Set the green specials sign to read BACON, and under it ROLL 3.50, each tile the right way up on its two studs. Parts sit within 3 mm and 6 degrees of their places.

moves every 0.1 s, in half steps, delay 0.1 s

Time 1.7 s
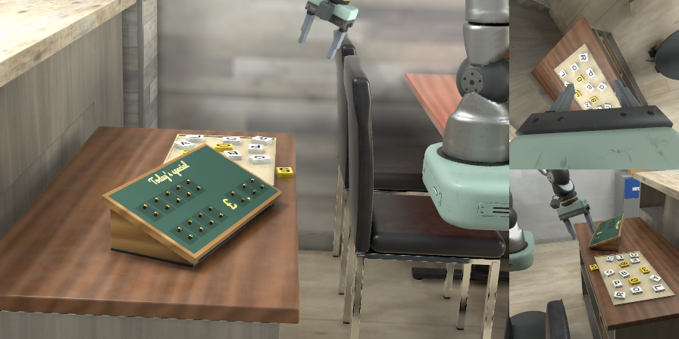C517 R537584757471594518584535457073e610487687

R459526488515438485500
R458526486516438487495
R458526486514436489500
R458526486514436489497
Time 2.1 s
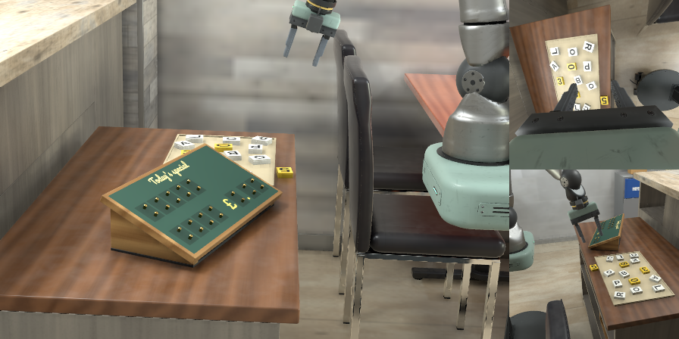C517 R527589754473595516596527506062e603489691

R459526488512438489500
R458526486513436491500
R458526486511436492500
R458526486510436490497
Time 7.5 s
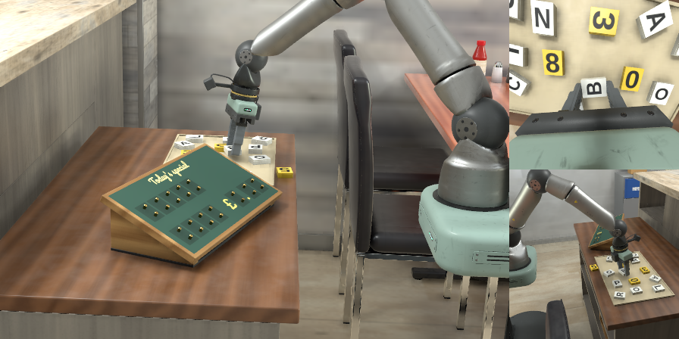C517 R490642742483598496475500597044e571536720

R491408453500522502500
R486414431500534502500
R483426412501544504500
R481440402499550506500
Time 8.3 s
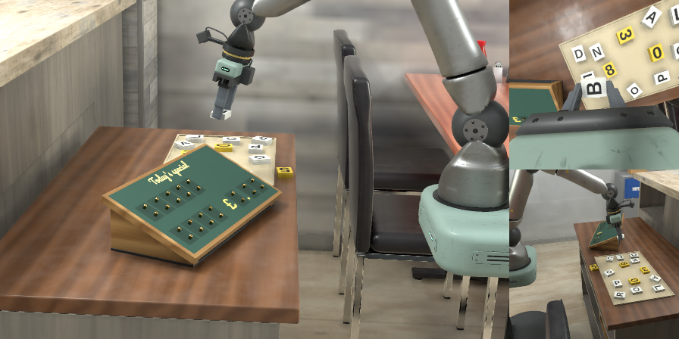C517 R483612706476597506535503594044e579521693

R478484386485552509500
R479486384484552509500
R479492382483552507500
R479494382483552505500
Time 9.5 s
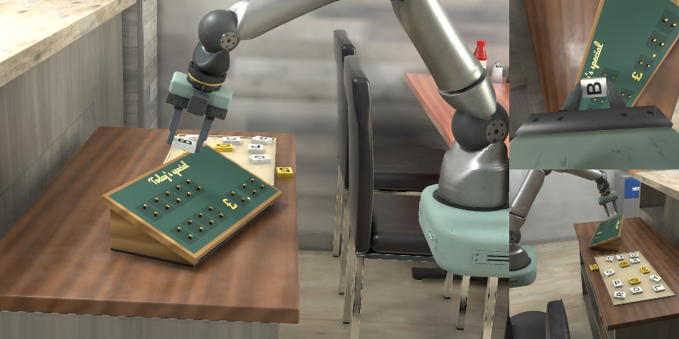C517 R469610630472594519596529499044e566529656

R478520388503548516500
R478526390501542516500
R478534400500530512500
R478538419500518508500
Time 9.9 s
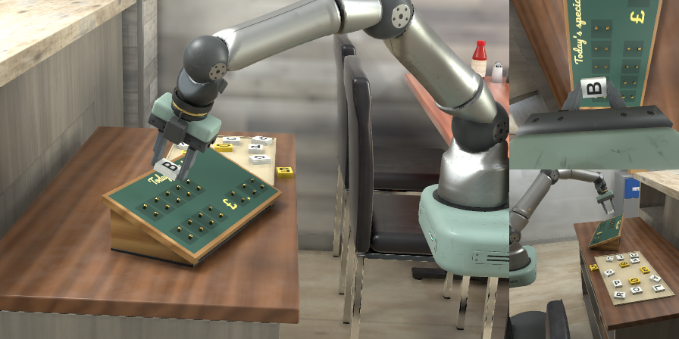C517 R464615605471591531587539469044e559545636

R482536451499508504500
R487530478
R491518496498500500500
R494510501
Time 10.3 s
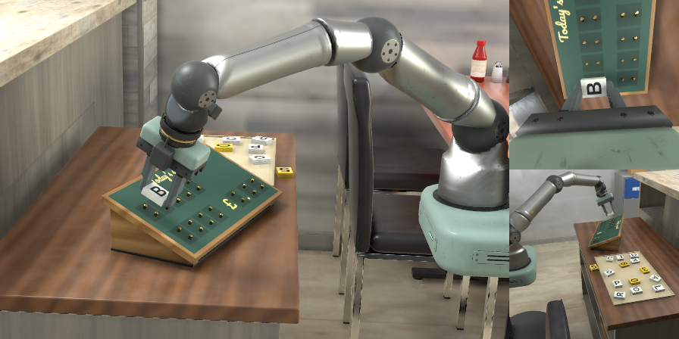C517 R461623596470590532584541463044e554558627

R496504503
hold
hold
R500500500500502500500
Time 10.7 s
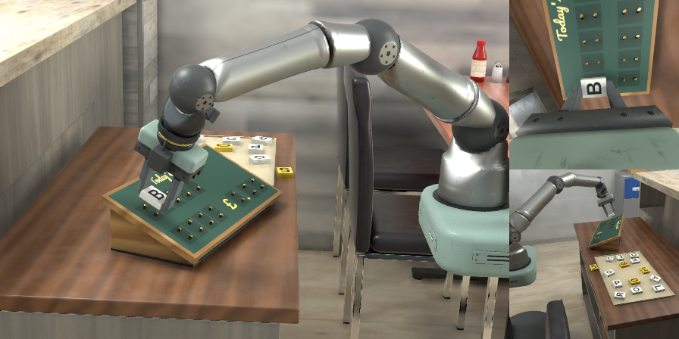C517 R460623596470590532584541463044e553559627

hold
hold
R500504502
R499510504500498500500
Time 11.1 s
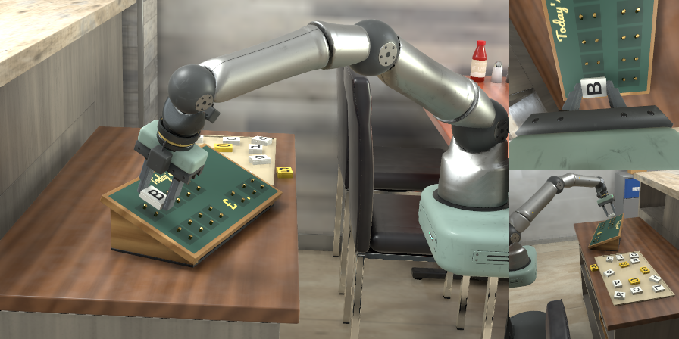C517 R460624596471590532583541462044e553560627

R497512505
R497512505
R495514503
R495514503
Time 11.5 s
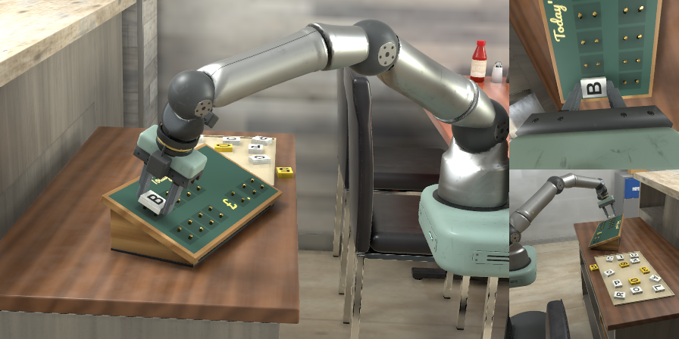C517 R460626597471590532584540463044e552560627

R494514501
R496510501
R496508503
R498506502
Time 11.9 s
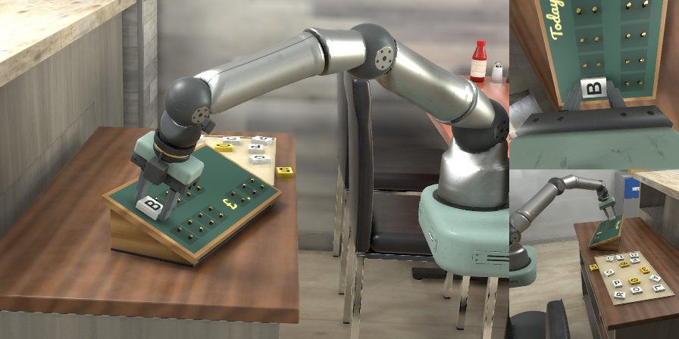C517 R458629598470590532584541463044e551562627

hold
R500502500
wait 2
R500502500500500500512
hold
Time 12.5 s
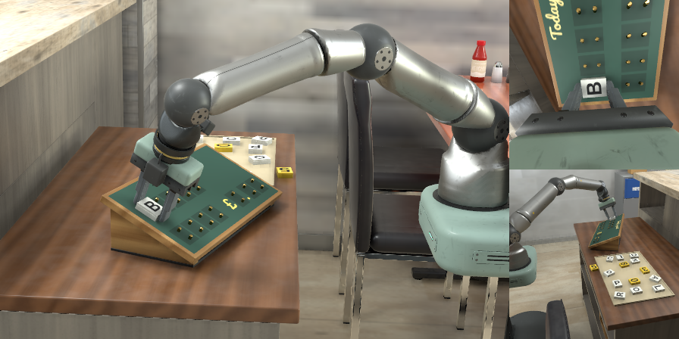C517 R458629598470590532584541463044e551562627

hold
hold
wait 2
R505486497
R512468498
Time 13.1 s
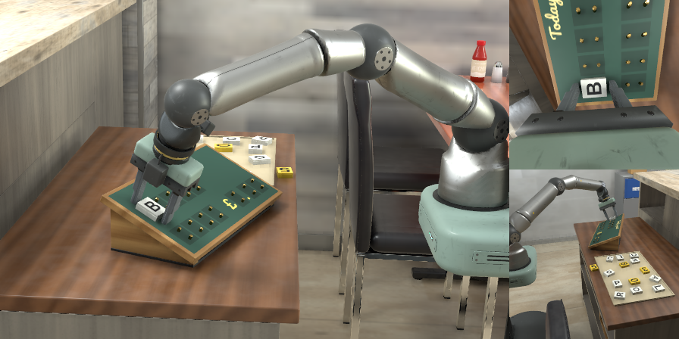C517 R458630598470590532584541463056e551562627

R517444515502496498500
R518426537501490496500
R514428569501478494500
R506444595500466490500e524418581
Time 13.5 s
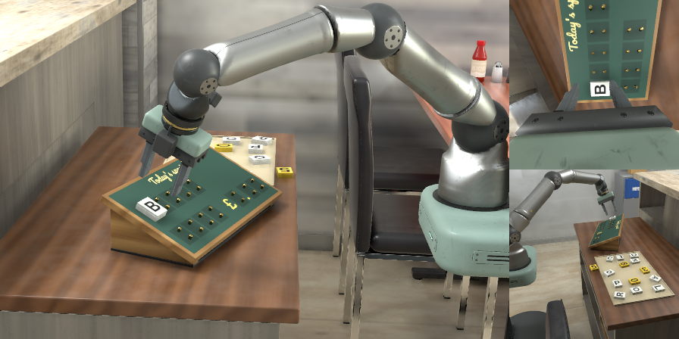C517 R462616603470590531587539469056e555553630

R499458610498458488500
R498470613497450486500
R497478611498444488500
R494484613498444492500
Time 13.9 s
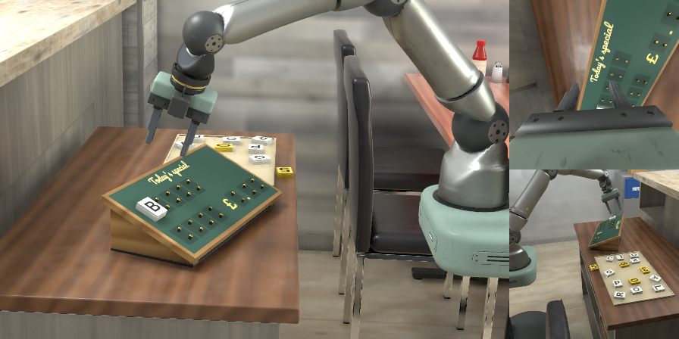C517 R462608627470593519595531501056e560536649

R497488617501444494500
R496492615503444495500
R495496617505444497500
R495498619509444496500
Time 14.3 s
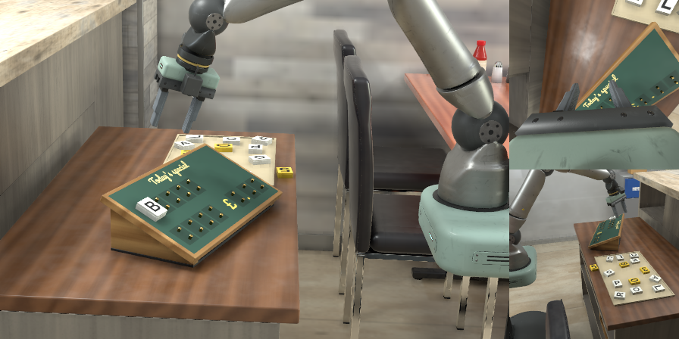C517 R461605656467594506585526546056e565527672

R497502619514444497500
R497504619516442499500
R495508619518442498500e499504569
R495510619518444498500
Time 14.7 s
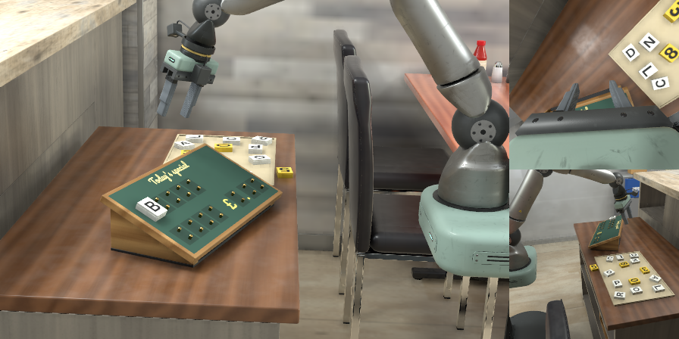C517 R460606680467594502561519577056e567527683

R497512621518444498500
R499514618516444497500
R497518617514444497500
R497522617510444498500
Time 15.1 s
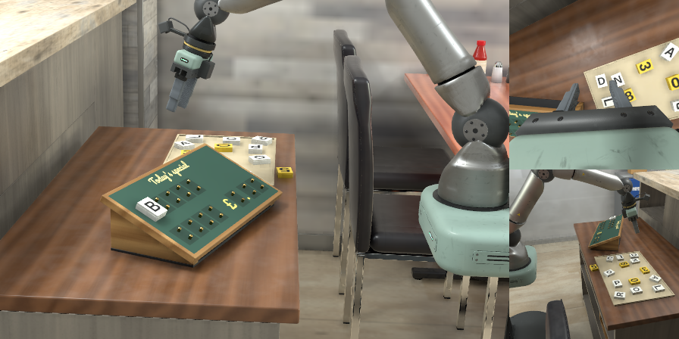C517 R459609706468595500523508597056e566530698

R496524615506444501500
R498528613502444502500
R497534611501444504500
R497540611501444506500
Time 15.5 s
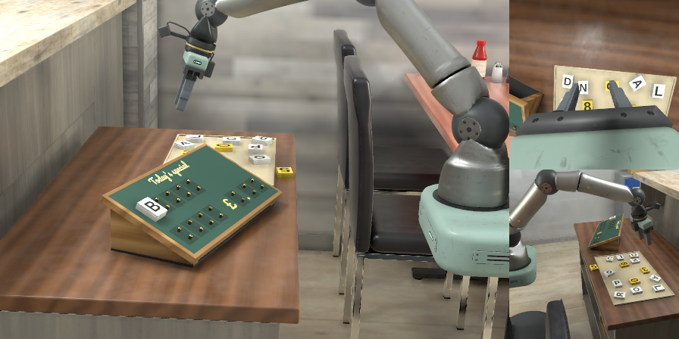C517 R459615732470595490480504598056e564539716

R499548608501448506500
R499556600502454508500
R498568584502466508500
R500572563501480504500
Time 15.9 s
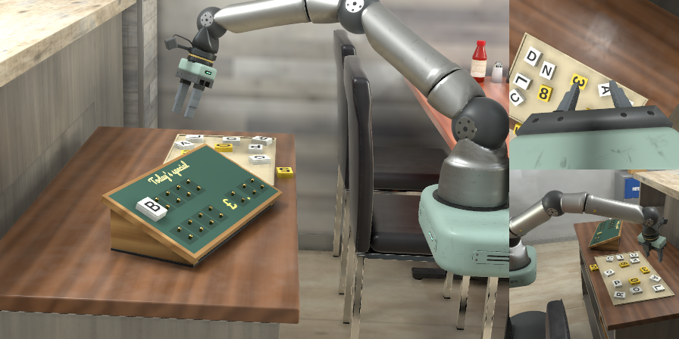C517 R459626755470593479446501584056e560556733

R499560535500490502500
R499540515
R501518504
R500506500
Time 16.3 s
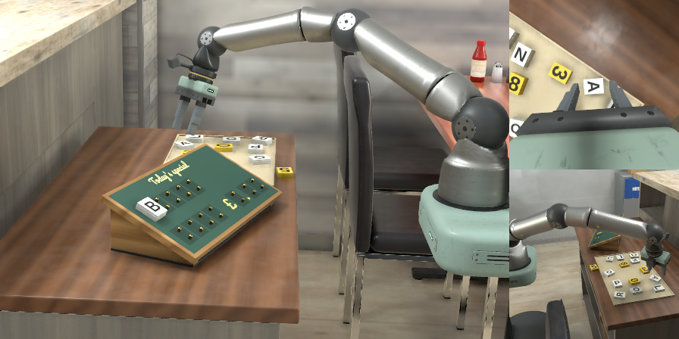C517 R458637762471593477440501580056e557568739

hold
hold
R502506500e505504507
R504514497
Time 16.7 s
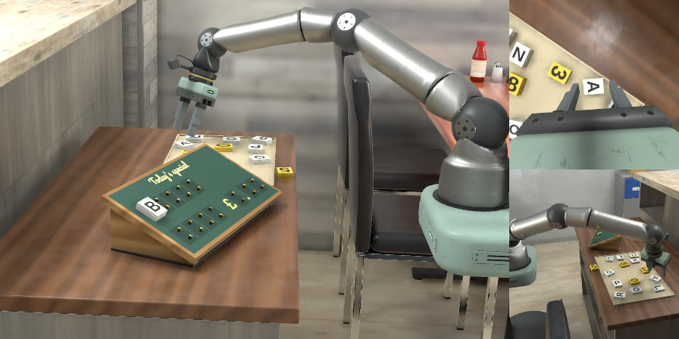C517 R458638761471593478440500580056e557568739

R502526498
R502534498
R502530500
R500518500
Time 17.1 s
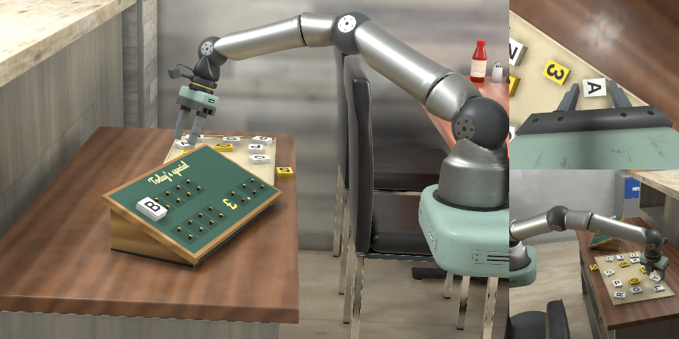C517 R459644761471593477440501580056e558569740

hold
R500502500
R500500500500502500479
hold
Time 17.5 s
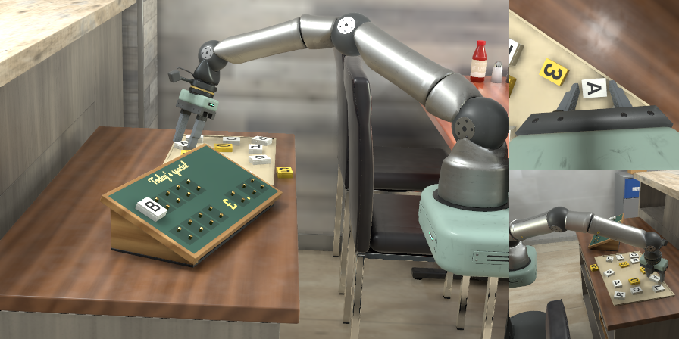C517 R459645761471593478440500580054e558570741

R500500500500500500500
R500500500
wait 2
R500486500
R502466498
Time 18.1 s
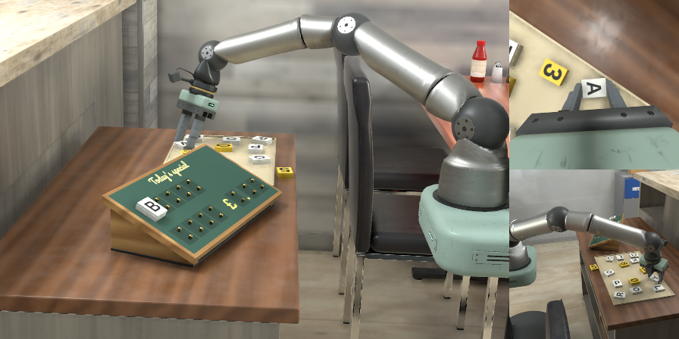C517 R459645761470593478441500580044e558570741

R501438484
R501420465502498502500
R502418436505494503500
R503424412505492505500
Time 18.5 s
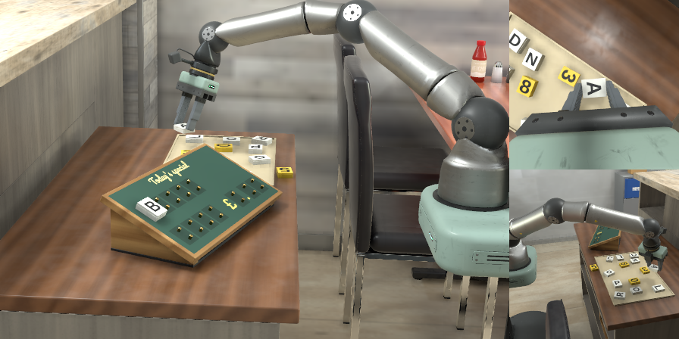C517 R459631755470593479440498580044e560562738

R504436397509490506500
R505446391513490506500
R504454387515490505500
R506460387515488505500
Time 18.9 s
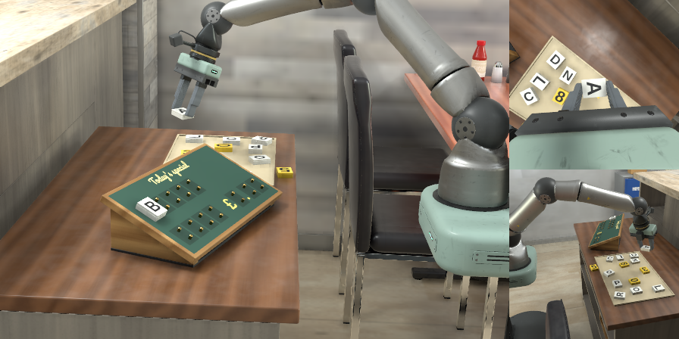C517 R460617732467593484434489575044e566545727

R508466386515488505500
R508470384513490504500e513458440
R507474380511488502500e509466443
R505478381509488502500e505472444
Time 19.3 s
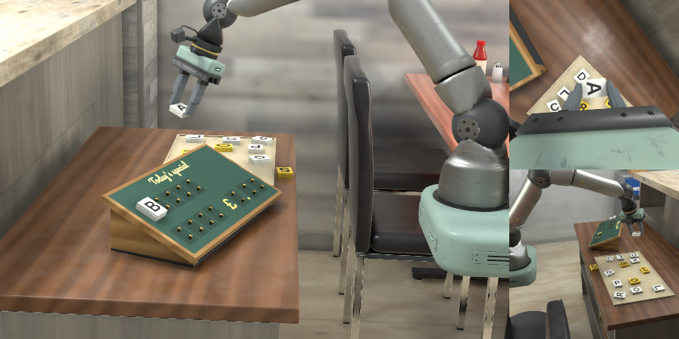C517 R462610707464593492429479567044e570533713

R507478378507486503500e504478448
R508482376503486504500e503484455
R508486376499486504500
R508488376497486505500
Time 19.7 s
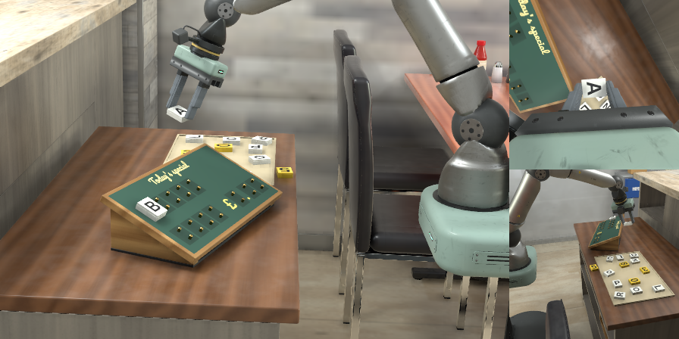C517 R463606679463592492423474559044e571528701

R508492376497486505500
R508496374497484507500
R508500374496484509500
R508502376496486511500
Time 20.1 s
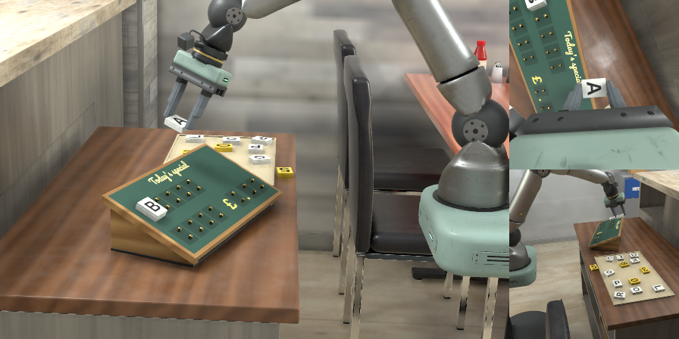C517 R465604651460590485418472550044e570526692

R508508376498488513500
R508516376500488512500
R507528380504488511500
R504536387504490509500
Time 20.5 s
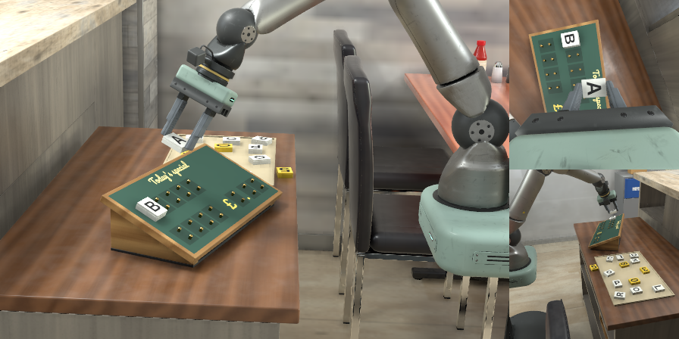C517 R467607624454587481416465542044e567526682

R498550407503494505500
R490564431503496504500
R488556462e468526474
R490536490e480518492
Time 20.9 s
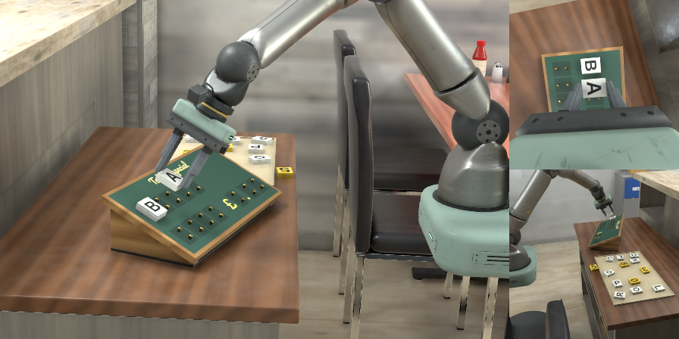C517 R466619605452585481416460537044e560532669

R495520503e490510500
R496510501
R498504502
hold
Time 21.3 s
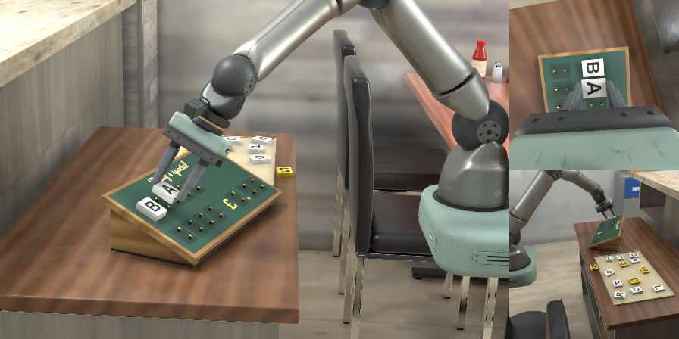C517 R464623605451585481416460537044e557534667

R500500500
hold
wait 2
R496508503
R495514503
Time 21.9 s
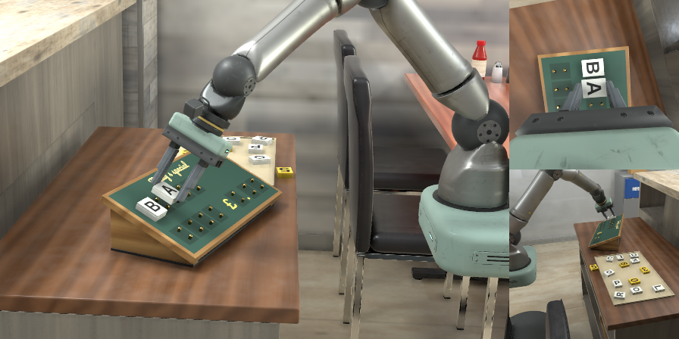C517 R464624605451585481416460537044e557535667

R495516503
R495514503
R495514503
R496510501
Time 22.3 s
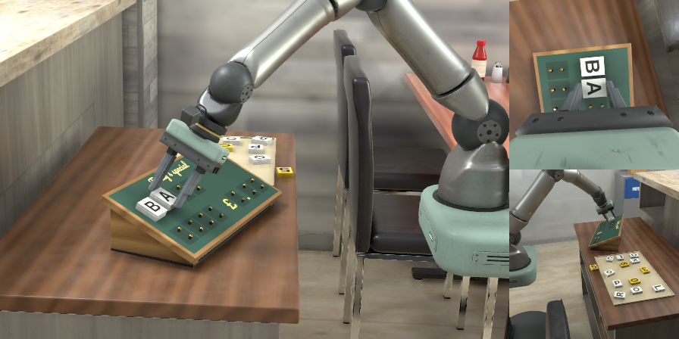C517 R463627606451585481416460537044e555536667

R496506501
R498506500
R498504500
hold
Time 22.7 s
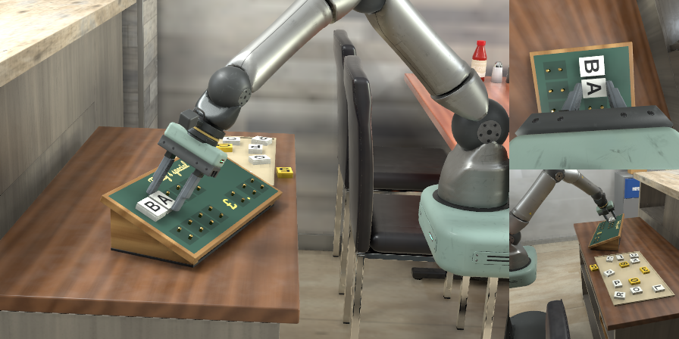C517 R462628606451585481416460537044e554537667

hold
R500502500500500500512
hold
hold
hold
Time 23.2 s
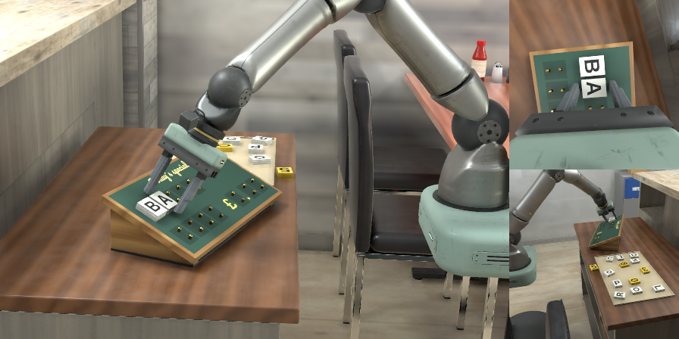C517 R462628606451585481416460537056e554537667

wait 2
R505488497
R513474502500498500500
R521464533504494501500
R528462570510490500508
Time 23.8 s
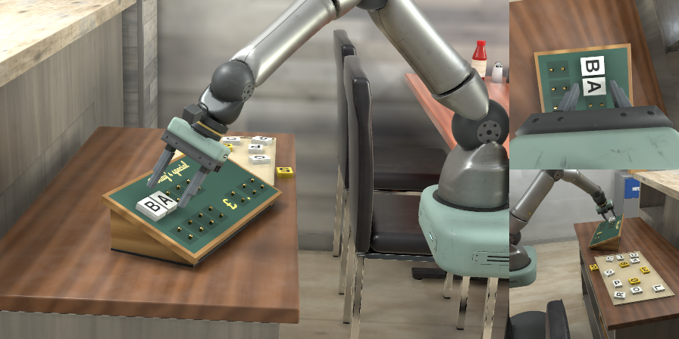C517 R464625607451585481416460536056e556535668

R533464595518480497500
R536468609527468495500
R535470613531462494500
R537472613533460491500
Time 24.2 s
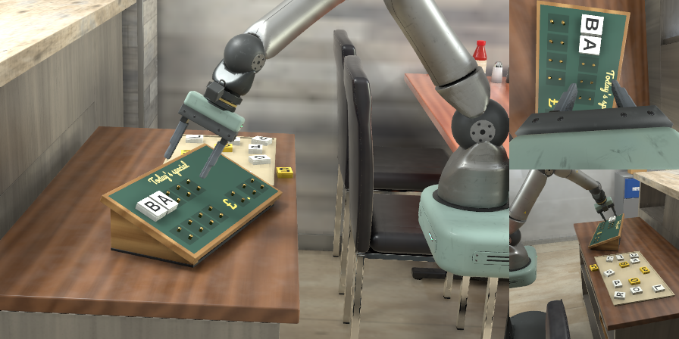C517 R472617628456589486410457513064e565528680

R535476615531458490500
R535478617529456492492
R535484617527456495500
R537488617527456495500e548486546
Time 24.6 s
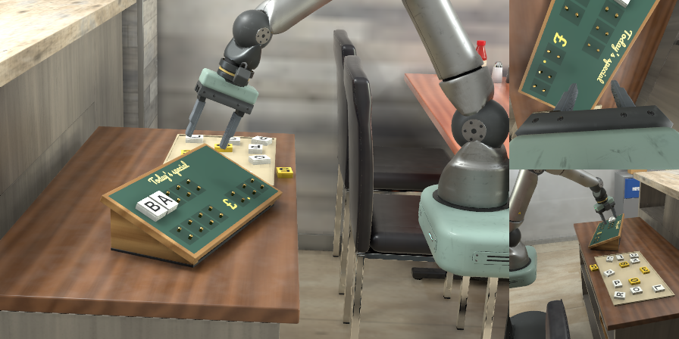C517 R480612654464593494411463474056e575523692

R535496617528456497500e547488542
R537506617528458497500e545490534
R537518613527458495500
R534534611529456492500
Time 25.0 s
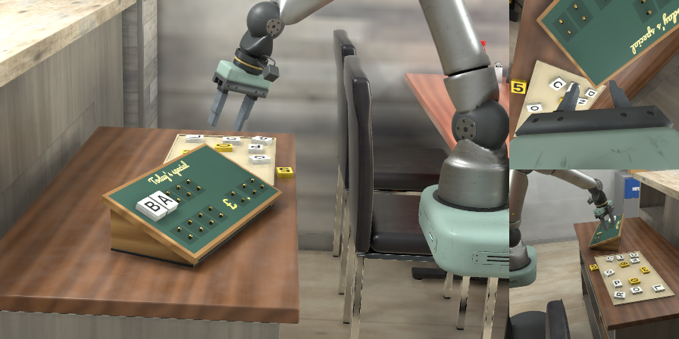C517 R488612680467594503424475440056e586520701

R532556600529456490500
R527574586526460489500
R518586562520470490500
R513588536515480493500
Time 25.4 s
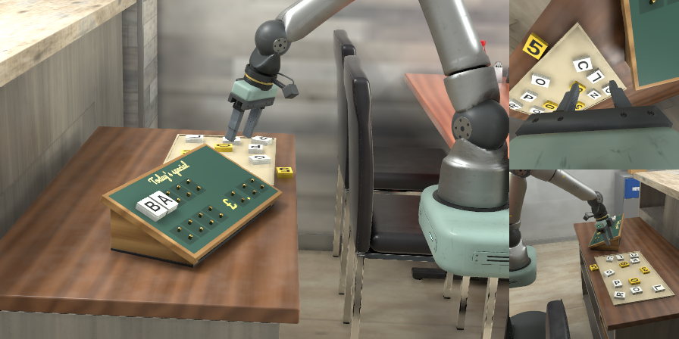C517 R494625701472595512447495416056e588522708

R505566515507488496500
R501540506
R502520502
hold
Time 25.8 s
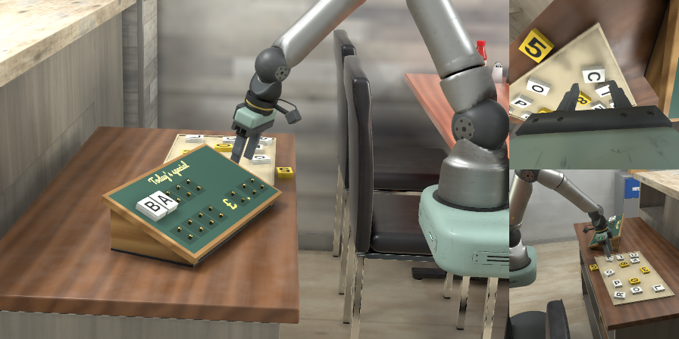C517 R496638704473595514453500412056e581526712

hold
hold
R498506498
R498514498
R500526500
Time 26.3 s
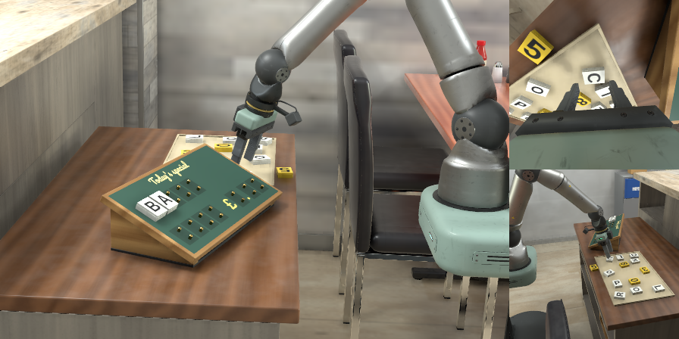C517 R496639704473595514453500412056e580526712

R500534500500498500500
R498528500
R500518502
hold
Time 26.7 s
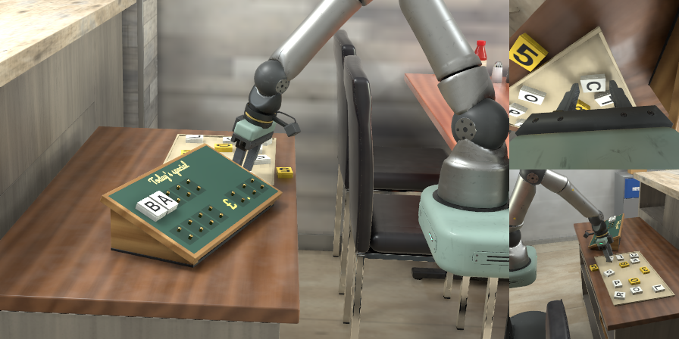C517 R495645704473595514454500411056e577529713

hold
R500500500
R500500500500500500479
hold
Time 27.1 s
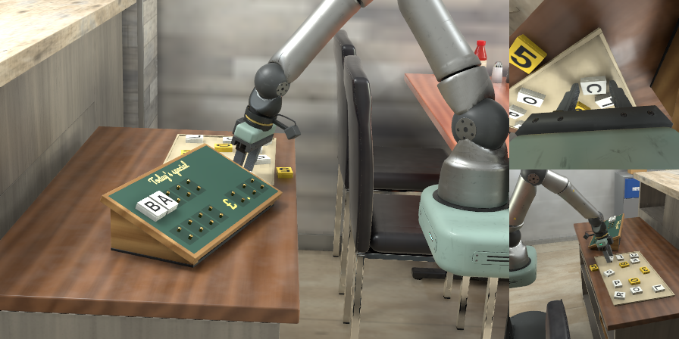C517 R495646704473595514454500411056e576529713

R500500500
hold
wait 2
R500486500
R500468500500502500500
